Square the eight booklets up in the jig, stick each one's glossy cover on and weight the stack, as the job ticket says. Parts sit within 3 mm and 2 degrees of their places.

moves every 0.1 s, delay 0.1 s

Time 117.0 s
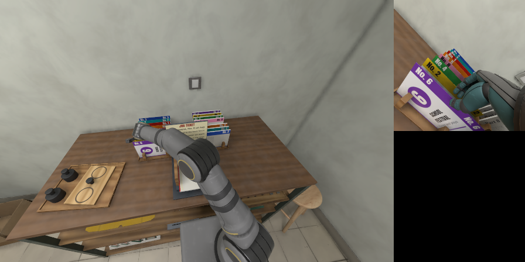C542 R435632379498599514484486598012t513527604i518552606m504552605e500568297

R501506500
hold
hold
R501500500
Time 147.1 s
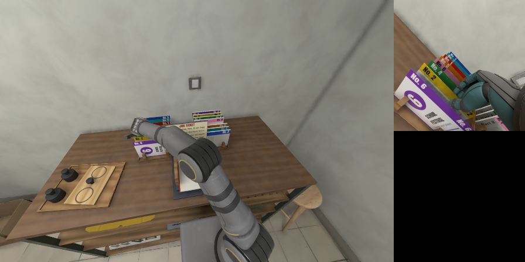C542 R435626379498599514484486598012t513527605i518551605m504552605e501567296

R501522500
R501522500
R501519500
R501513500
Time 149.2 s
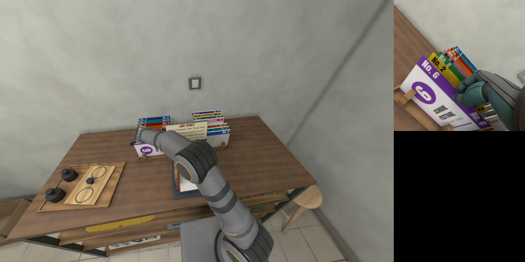C542 R435636378498599514484486598000t513538604i518544605m503545605e499568297

hold
Rt502520490i499486493m500492496
Rt499500500i499500500m499500500
Rt500499500i501501500m500501500
Rt501499500i503502500m500502500
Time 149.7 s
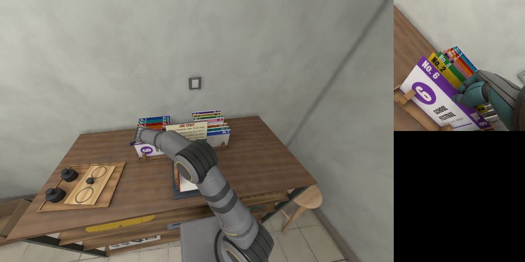C542 R435636378498599514484486598000t512536604i514545605m503545605e499569297

Rt501499500i501502500m500502500
Rt501498500i501502500m500503500
Rt500493500i501506500m500506500
Rt500493500i500504500m500504500
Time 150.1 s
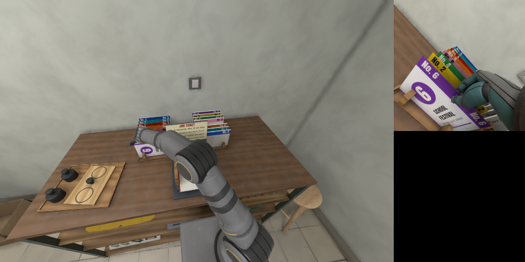C542 R435636378498599514484486598001t513534604i517548605m503548605e499569297

Ri500503500m500502500
hold
R501495500
R501487500t500499500
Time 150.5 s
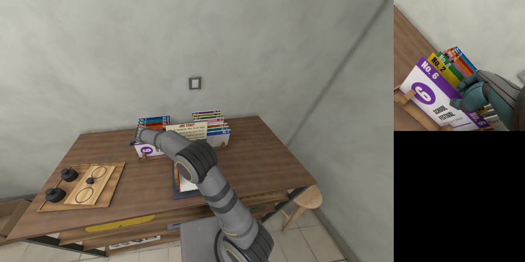C542 R435636378498599514484486598012t513528604i518552605m503552605e499569297

R501477500
R501470500
R501472501
R501480502
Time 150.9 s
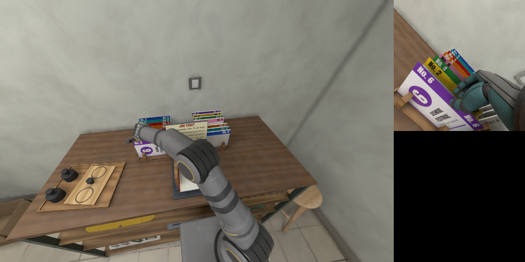C542 R435630378498599514484486598012t513527604i518552605m503552605e500567296

R501489503
hold
hold
hold
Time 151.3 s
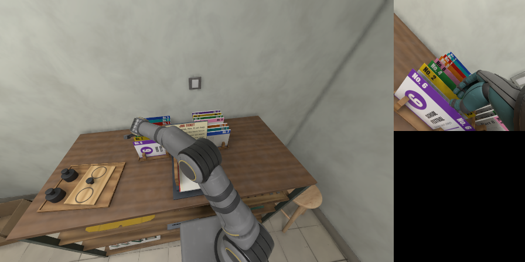C542 R435625379498599514484486598012t513527604i518552605m503552605e501567296

hold
R501507500
R501515500
R501521501
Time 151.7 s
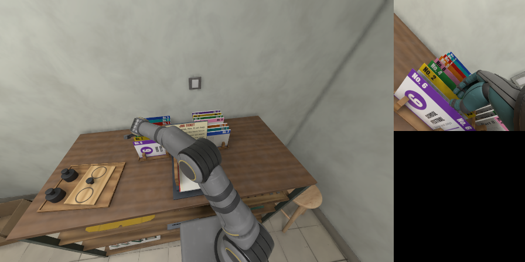C542 R435626379498599514484486598012t513527604i518552605m503552605e501567296

R501522501
R501521501e498505504
R501519500e498505504
R501513500
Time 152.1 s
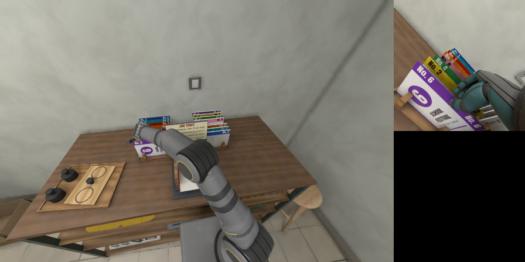C542 R435633379498599514484486598012t513527604i518552605m503552605e500568297

hold
hold
hold
hold
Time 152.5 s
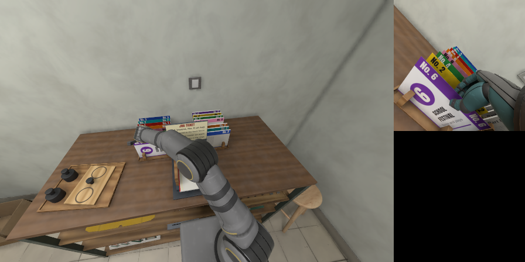C542 R435636379498599514484486598012t513527604i518552605m503552605e499569298

Rt500502500i500497500m500497500
Rt500504500i500495500m500495500
Rt500504500i500495500m500495500
Rt500504500i500494500m500495500
Rt500504500i500494500m500495500
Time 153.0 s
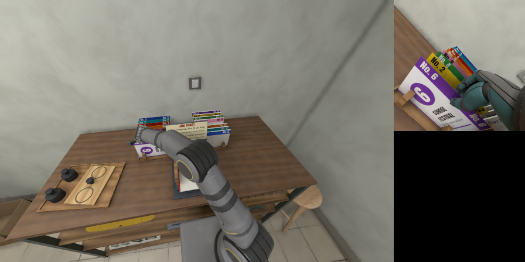C542 R435636379498599514484486598004t513530604i518547606m503547605e499569298

Rt500504500m500495500
Rt500504500
R501499497t501507497i499493497m500498498
R502500495t503522489i498484492m501493495
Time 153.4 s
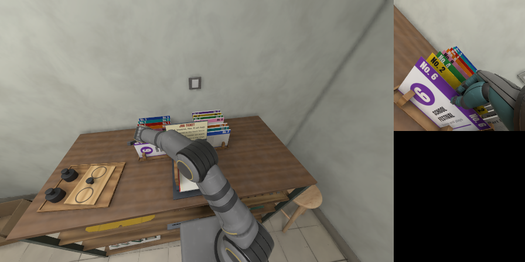C542 R435636379498599514484486598000t513532605i518543606m503543606e499569298

R502500496t505534478i497476486m501488492
R501499500t506536475i497474484m501487492
Rt506535477
hold
hold
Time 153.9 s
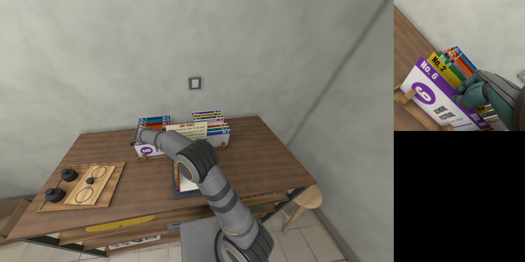C542 R435636378498599514484486598000t513535603i518542605m504543605e499568297

hold
Rt504527485i498480489m501490495
Rt501510496i499493497m500497498
Rt500499500i500501500m500501500
Rt500499500i500501500m500501500
Rt500499500i500502500m500502500
Rt500499500i500502500m500502500
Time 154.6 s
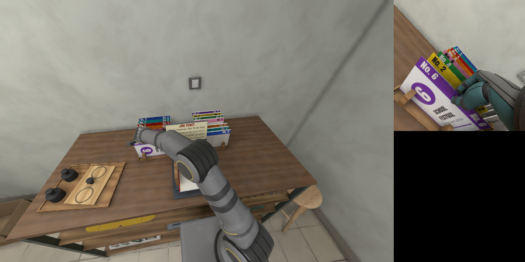C542 R435636378498599514484486598000t513533604i518544606m503544605e499569297

Rt500495500i500507500m500506500
Rt500493500i500507499m500506500
Rt500495500
Ri500503500
